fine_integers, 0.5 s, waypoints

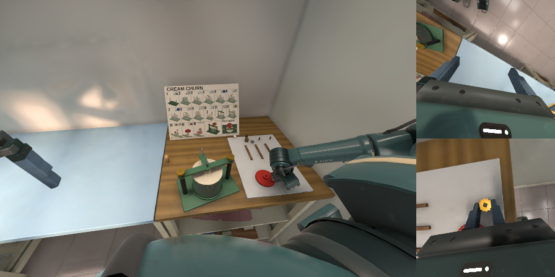R 261 -476 879, -10 -49 -87, -98 21 -1, 24. L 338 214 1201, 0 0 -100, 0 100 0, 110. Base. Camera 106 -35 1410, 69 -31 -66, -42 -91 0
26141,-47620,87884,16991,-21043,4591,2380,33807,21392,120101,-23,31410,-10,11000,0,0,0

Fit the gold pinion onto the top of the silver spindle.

27386,-44891,93884,16975,-20959,4558,137,33819,21394,120167,-16,31408,-12,11000,-9,-13,1
